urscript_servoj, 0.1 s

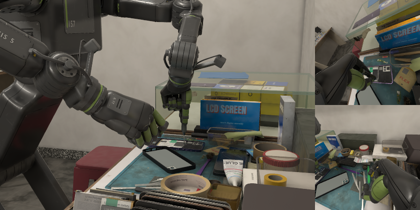R joints 107 86 -146 124 32 -6 91, 370 -244 135, 0 65 -76, 100 0 0, 16, tips 17 25 107, 17 69 108, 6 44 74, -10 40 66, -21 39 59. L joints 82 3 -110 83 -86 106 23, 382 58 97, 5 6 -100, 48 -88 -3, 2, tips 17 -34 124, 16 -56 126, 6 -45 62, -10 -44 55, -20 -38 54. Torso joints 449. Base. Camera 609 -901 349, -29 93 -21, 95 30 -1
servoj([1.8596, 1.4970, -2.5487, 2.1618, 0.5582, -0.1034, 1.5889]) # right
rq_move(213) # right
set_thumb([0.017, 0.025, 0.107]) # right
set_index([0.017, 0.069, 0.108]) # right
set_middle([0.006, 0.044, 0.074]) # right
set_ring([-0.010, 0.040, 0.066]) # right
set_little([-0.021, 0.039, 0.059]) # right
servoj([1.4318, 0.0538, -1.9235, 1.4570, -1.4956, 1.8496, 0.3948]) # left
rq_move(251) # left
set_thumb([0.017, -0.034, 0.124]) # left
set_index([0.016, -0.056, 0.126]) # left
set_middle([0.006, -0.045, 0.062]) # left
set_ring([-0.010, -0.044, 0.055]) # left
set_little([-0.020, -0.038, 0.054]) # left
set_torso([0.449])
set_base([0.000, 0.000, 0.0000])

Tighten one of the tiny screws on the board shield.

rq_move(212) # right
set_middle([0.006, 0.044, 0.073]) # right
set_little([-0.021, 0.040, 0.059]) # right
servoj([1.3814, 0.0971, -1.8360, 1.3128, -1.3345, 1.8300, 0.6753]) # left
rq_move(255) # left
set_thumb([0.018, -0.052, 0.118]) # left
set_index([0.020, -0.036, 0.118]) # left
set_little([-0.020, -0.038, 0.055]) # left
set_base([0.000, 0.000, 0.0001])
